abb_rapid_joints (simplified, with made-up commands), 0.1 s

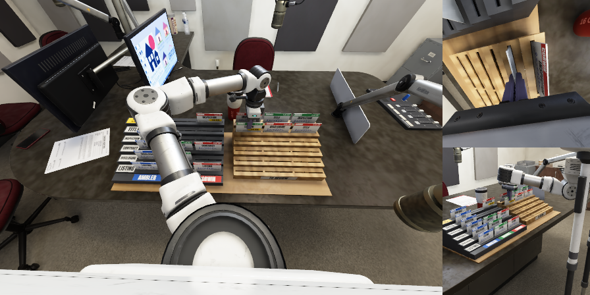R joints -38 101 92 100 80 86 28, 745 -112 155, 1 0 -100, 100 1 1, 1. Torso joints 610. Base. Head 2 52. Camera 244 2 634, 61 2 -79, 3 -100 0
MoveAbsJ [-37.6,100.9,92.3,99.6,79.8,85.7,28.2], v10, fine, tool0;
g_MoveTo 1.2;
Set_torso [610.1];
Set_base [0.0,0.0,0.0];
Set_head [1.7,52.4];

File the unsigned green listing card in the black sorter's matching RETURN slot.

MoveAbsJ [-37.6,101.3,92.0,99.6,79.5,85.9,28.2], v20, fine, tool0;
g_MoveTo 0.2;
Set_base [-0.1,0.1,0.0];
